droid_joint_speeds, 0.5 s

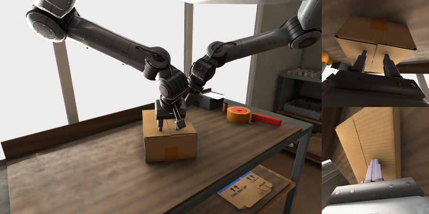R joints 41 32 -80 97 -43 -31 -39, 403 -8 989, 18 44 -88, -21 -86 -47, 0. L joints 61 26 -120 115 -35 -68 141, 321 59 992, 49 -11 -86, 22 97 0, 48. Torso joints 678. Base. Camera -332 300 1325, 89 -29 -35, -32 -95 -3

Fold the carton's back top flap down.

[0.09, 0.23, 0.07, 0.35, -0.23, -0.04, 0.12, 0.76, 0.00, 0.00, 0.00, 0.00, 0.00, 0.00, 0.00, 0.48, 0.000, 0.000, 0.000, 0.000]
